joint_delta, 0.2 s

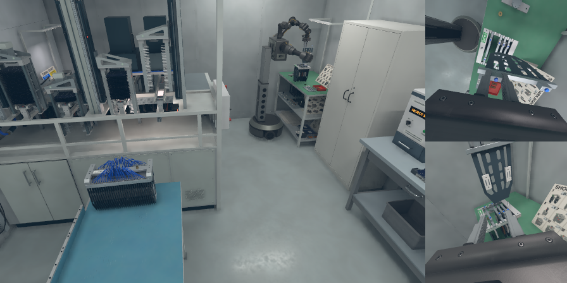R joints 75 65 -99 131 -3 2 -111, 447 -132 384, 31 92 -25, 95 -32 0, 42. L joints 140 7 -122 97 -59 46 95, 496 83 525, 0 0 -100, 99 12 0, 23. Torso joints 943. Base. Camera -1268 -3736 1252, 8 86 -51, 99 -10 -1

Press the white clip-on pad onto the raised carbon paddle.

R520527496507470516512500 L530507463532546506256477 T499 B500500500
